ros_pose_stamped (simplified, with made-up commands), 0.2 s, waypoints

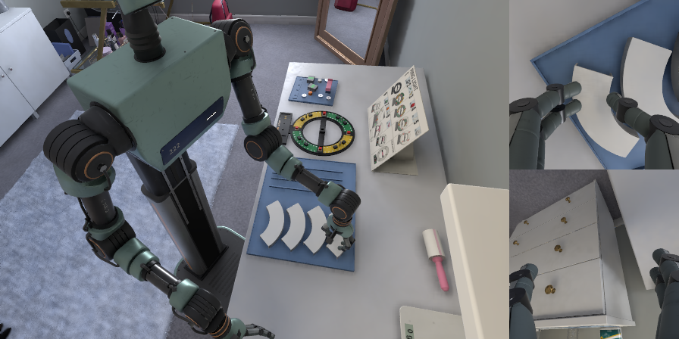R 470 -291 137, 55 0 -83, 0 100 0, 126, tips 0 -75 146, 12 74 147, -12 74 147. L 491 177 72, 0 0 -100, -100 8 0, 28, tips 0 23 145, 12 -22 147, -12 -22 147. Base. Camera 628 -364 1121, -42 48 -77, 81 58 -8
right_pose: {position: {x: 0.4703, y: -0.2906, z: 0.1366}, orientation: {x: -0.001, y: 0.958, z: -0.001, w: 0.288}}
right_gripper: {position: 0.1261}
right_thumb: {thumb_x: 0.0000, thumb_y: -0.0749, thumb_z: 0.1456}
right_index: {index_x: 0.0115, index_y: 0.0737, index_z: 0.1467}
right_middle: {middle_x: -0.0115, middle_y: 0.0737, middle_z: 0.1467}
left_pose: {position: {x: 0.4910, y: 0.1766, z: 0.0724}, orientation: {x: -0.677, y: 0.736, z: -0.001, w: 0.001}}
left_gripper: {position: 0.0280}
left_thumb: {thumb_x: 0.0000, thumb_y: 0.0229, thumb_z: 0.1452}
left_index: {index_x: 0.0115, index_y: -0.0224, index_z: 0.1467}
left_middle: {middle_x: -0.0115, middle_y: -0.0220, middle_z: 0.1467}
base: {forward: 0.0000, left: 0.0000, turn_left: 0.000}

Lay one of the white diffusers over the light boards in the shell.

right_pose: {position: {x: 0.4704, y: -0.2905, z: 0.1366}, orientation: {x: -0.001, y: 0.958, z: -0.001, w: 0.288}}
right_index: {index_x: 0.0115, index_y: 0.0736, index_z: 0.1468}
right_middle: {middle_x: -0.0115, middle_y: 0.0736, middle_z: 0.1468}
left_pose: {position: {x: 0.4926, y: 0.1798, z: 0.0701}, orientation: {x: -0.679, y: 0.734, z: 0.000, w: 0.001}}
left_gripper: {position: 0.0456}
left_thumb: {thumb_x: 0.0000, thumb_y: 0.0349, thumb_z: 0.1452}
left_index: {index_x: 0.0115, index_y: -0.0339, index_z: 0.1467}
left_middle: {middle_x: -0.0115, middle_y: -0.0340, middle_z: 0.1467}
